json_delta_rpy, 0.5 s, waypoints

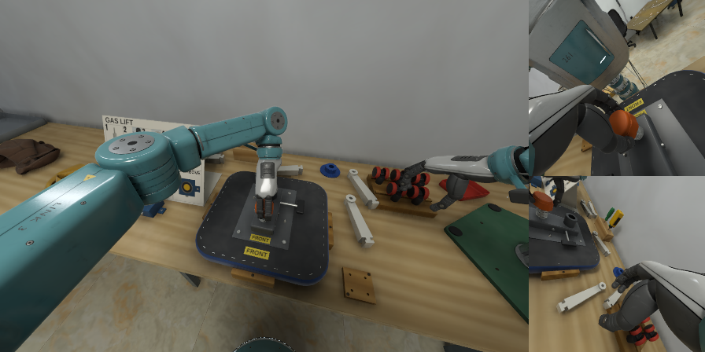R 440 -376 1012, 0 0 -100, 92 39 0, 54, tips 15 12 124, 24 81 126, 7 82 125. L 459 3 940, 0 -1 -100, 100 1 0, 48, tips 17 -15 125, 24 -78 126, 6 -77 125. Base. Camera 161 1 1340, 72 1 -69, 1 -100 0

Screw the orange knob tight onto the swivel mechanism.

{"right": {"position": {"x": 0.0, "y": 0.1, "z": -0.4}, "thumb": {"thumb_x": 0.5, "thumb_y": -0.4, "thumb_z": 0.0}, "index": {"index_x": 0.0, "index_y": -0.1, "index_z": 0.0}}, "left": {"position": {"x": -0.1, "y": 0.3, "z": 0.2}, "rotation": {"roll": 0.6, "pitch": 0.0, "yaw": -3.6}, "grip": 0.35, "thumb": {"thumb_x": -2.1, "thumb_y": -9.9, "thumb_z": -1.0}, "index": {"index_x": -0.5, "index_y": 4.2, "index_z": -0.4}, "middle": {"middle_x": 1.0, "middle_y": 5.1, "middle_z": -1.0}}, "base": {"forward": 0.0, "left": -0.1, "turn_left": 0.0}}
